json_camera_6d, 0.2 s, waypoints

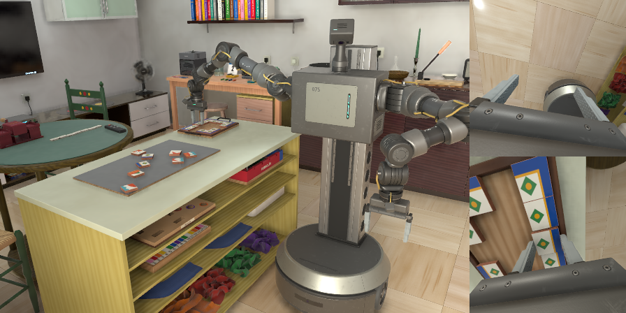R -210 -199 2298, 3 94 34, -85 -15 50, 49. L 487 245 1292, 3 94 35, -83 -17 54, 110. Base. Camera 1375, -3 -94 -34
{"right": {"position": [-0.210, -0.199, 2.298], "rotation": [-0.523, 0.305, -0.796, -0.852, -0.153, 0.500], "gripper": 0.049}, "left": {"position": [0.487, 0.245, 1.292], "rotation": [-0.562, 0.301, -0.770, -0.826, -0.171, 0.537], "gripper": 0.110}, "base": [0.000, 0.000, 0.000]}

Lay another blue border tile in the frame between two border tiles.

{"right": {"position": [-0.211, -0.196, 2.300], "rotation": [-0.523, 0.305, -0.796, -0.852, -0.155, 0.500], "gripper": 0.039}, "left": {"position": [0.487, 0.245, 1.292], "rotation": [-0.562, 0.301, -0.770, -0.826, -0.171, 0.536], "gripper": 0.110}, "base": [0.000, 0.000, 0.000]}
